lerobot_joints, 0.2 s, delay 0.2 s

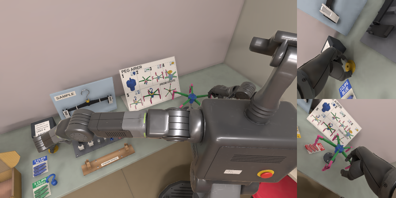R joints 31 28 -41 128 28 -81 22, 411 -51 993, 19 8 -98, 79 58 20, 19, tips 15 23 124, 15 71 126, 7 44 74, -10 40 66, -22 39 60. L joints 31 84 -112 37 47 31 64, 162 850 818, -7 25 -97, -96 -29 0, 20, tips 15 -23 124, 15 -71 125, 7 -44 74, -10 -40 66, -21 -39 60. Torso joints 367. Base. Camera -364 306 1709, 73 2 -68, 4 -100 1
{"right_j1.pos": 31.1, "right_j2.pos": 28.3, "right_j3.pos": -40.9, "right_j4.pos": 128.1, "right_j5.pos": 27.8, "right_j6.pos": -80.5, "right_j7.pos": 22.3, "right_grip.pos": 20, "right_thumb_x.pos": 15.0, "right_thumb_y.pos": 22.8, "right_thumb_z.pos": 124.1, "right_index_x.pos": 15.1, "right_index_y.pos": 70.6, "right_index_z.pos": 125.6, "right_middle_x.pos": 6.6, "right_middle_y.pos": 43.9, "right_middle_z.pos": 74.3, "right_ring_x.pos": -9.9, "right_ring_y.pos": 39.8, "right_ring_z.pos": 66.0, "right_little_x.pos": -21.6, "right_little_y.pos": 38.7, "right_little_z.pos": 59.9, "left_j1.pos": 31.5, "left_j2.pos": 83.8, "left_j3.pos": -112.2, "left_j4.pos": 37.0, "left_j5.pos": 46.8, "left_j6.pos": 30.9, "left_j7.pos": 64.5, "left_grip.pos": 21, "left_thumb_x.pos": 14.6, "left_thumb_y.pos": -22.8, "left_thumb_z.pos": 124.3, "left_index_x.pos": 15.2, "left_index_y.pos": -71.2, "left_index_z.pos": 125.4, "left_middle_x.pos": 6.5, "left_middle_y.pos": -43.9, "left_middle_z.pos": 74.0, "left_ring_x.pos": -9.6, "left_ring_y.pos": -40.3, "left_ring_z.pos": 65.9, "left_little_x.pos": -21.4, "left_little_y.pos": -39.4, "left_little_z.pos": 59.6, "t1.pos": 367.3, "forward.pos": 0.0, "left.pos": 0.0, "turn_left.pos": 0.0}

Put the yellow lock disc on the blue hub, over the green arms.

{"right_j1.pos": 31.1, "right_j2.pos": 28.3, "right_j3.pos": -41.0, "right_j4.pos": 128.1, "right_j5.pos": 27.7, "right_j6.pos": -80.6, "right_j7.pos": 22.3, "right_grip.pos": 21, "right_thumb_x.pos": 15.3, "right_thumb_y.pos": 22.5, "right_thumb_z.pos": 124.0, "right_index_x.pos": 14.9, "right_index_y.pos": 70.3, "right_index_z.pos": 125.6, "right_middle_x.pos": 6.6, "right_middle_y.pos": 44.0, "right_middle_z.pos": 74.5, "right_ring_x.pos": -10.0, "right_ring_y.pos": 39.8, "right_ring_z.pos": 65.6, "right_little_x.pos": -21.4, "right_little_y.pos": 38.7, "right_little_z.pos": 59.9, "left_j1.pos": 31.0, "left_j2.pos": 83.1, "left_j3.pos": -112.5, "left_j4.pos": 35.7, "left_j5.pos": 46.9, "left_j6.pos": 31.5, "left_j7.pos": 65.3, "left_grip.pos": 18, "left_thumb_x.pos": 15.6, "left_thumb_y.pos": -25.8, "left_thumb_z.pos": 124.3, "left_index_x.pos": 15.2, "left_index_y.pos": -68.2, "left_index_z.pos": 125.4, "left_middle_x.pos": 6.5, "left_middle_y.pos": -44.0, "left_middle_z.pos": 74.2, "left_ring_x.pos": -9.6, "left_ring_y.pos": -40.3, "left_ring_z.pos": 65.9, "left_little_x.pos": -20.9, "left_little_y.pos": -39.5, "left_little_z.pos": 59.1, "t1.pos": 367.3, "forward.pos": 0.0, "left.pos": -0.1, "turn_left.pos": 0.0}
